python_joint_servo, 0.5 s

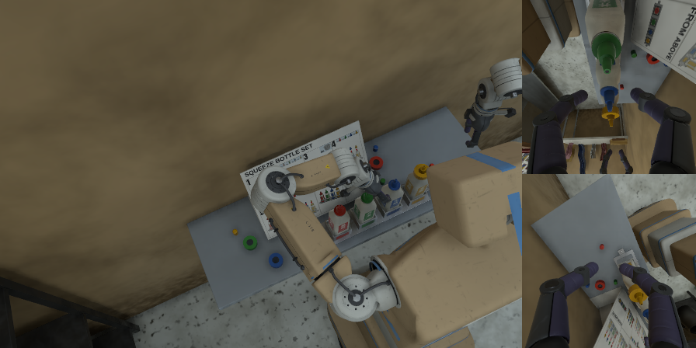R joints 123 44 -118 122 -73 16 15, 334 -297 1060, 0 0 -100, -87 50 0, 28, tips 0 -22 146, 0 22 147. L joints 102 16 -111 114 -42 -1 7, 322 3 1010, 1 -47 -88, 100 0 1, 58, tips 0 37 146, 0 -37 146. Torso joints 582. Base. Camera -113 416 2286, 45 -7 -89, -40 -91 -13
right.servo_j([2.146, 0.768, -2.067, 2.137, -1.281, 0.286, 0.261])
right.gripper.move(0.028)
right.move_thumb(0.000, -0.022, 0.146)
right.move_index(0.000, 0.022, 0.147)
left.servo_j([1.788, 0.278, -1.937, 1.987, -0.727, -0.009, 0.126])
left.gripper.move(0.058)
left.move_thumb(0.000, 0.037, 0.146)
left.move_index(0.000, -0.037, 0.146)
torso.move(0.582)
base.move(0.000, 0.000, 0.000)

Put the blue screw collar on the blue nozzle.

right.servo_j([2.147, 0.767, -2.067, 2.137, -1.282, 0.287, 0.261])
right.move_thumb(0.000, -0.023, 0.146)
right.move_index(0.000, 0.021, 0.147)
left.servo_j([1.829, 0.657, -2.047, 2.145, -0.762, 0.046, -0.121])
left.move_thumb(0.000, 0.038, 0.146)
